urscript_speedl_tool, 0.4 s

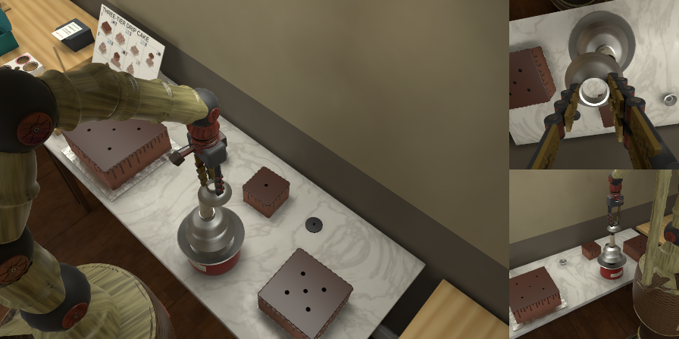R -123 953 668, 1 100 0, -62 1 78, 37. Base. Camera 1356, -1 80 60, 100 2 0

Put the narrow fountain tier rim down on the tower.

speedl(in_tool([0.047, 0.049, 0.007, 0.00, 0.00, 0.00]), a=5)
rq_move(202)
set_base([0.000, 0.000, 0.000])
